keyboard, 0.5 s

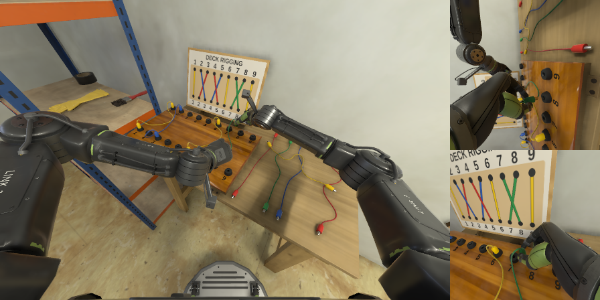R 59 410 582, -62 71 34, 50 1 87, 4, tips 15 33 124, 16 59 125, 7 45 63, -10 43 56, -22 42 51. L -37 412 366, -33 68 65, -90 -1 -44, 3, tips 17 -35 124, 16 -61 125, 7 -45 63, -10 -43 56, -22 -42 51. Base. Head 0 46. Camera 525, 0 72 69, 100 0 0

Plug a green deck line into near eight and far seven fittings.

R> a2 f3 w2 x4 L> a1 f6 s2 k1 j1 x3
